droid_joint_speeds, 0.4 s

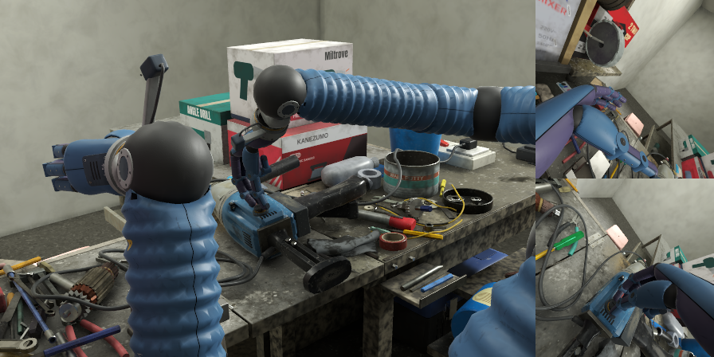R joints 85 15 -76 101 46 -102 72, 715 102 122, -5 -12 -99, 100 2 -6, 11, tips 13 26 144, 23 52 141, 6 54 142, -9 35 59. L joints 22 29 23 143 34 -85 102, 597 399 313, 78 -61 -17, -59 -80 15, 116, tips 15 27 139, 23 -111 142, 6 -111 142, -11 -111 137. Torso joints 275. Camera -88 666 510, 76 -56 -33, -60 -80 -4

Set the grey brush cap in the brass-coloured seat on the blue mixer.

[0.49, -0.25, -0.61, -0.34, 0.60, -0.52, 1.72, 1.00, 0.003, -0.005, 0.000, 0.000, 0.000, 0.000, 0.000, 0.003, 0.002, 0.000, 0.000, 0.000, -0.01, -0.01, 0.00, 0.00, -0.01, 0.01, 0.00, 0.00, 0.000, 0.000, 0.000, 0.000, 0.000, 0.000, 0.000, 0.000, 0.000, 0.000, 0.000, 0.000, 0.004]
